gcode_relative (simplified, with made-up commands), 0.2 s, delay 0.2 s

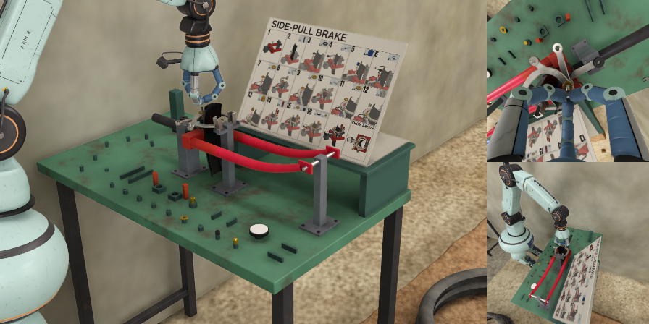R 440 -205 210, 0 0 -100, 96 29 0, 5, tips 0 -10 131, 9 5 132, -9 5 131. Base. Camera -912 -1121 826, 78 46 -43, 50 -87 -3

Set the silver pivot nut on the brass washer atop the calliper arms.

G91 G1 X0.2 Y-0.2 Z-4.9 A0.0 B0.0 C0.0 S0.0
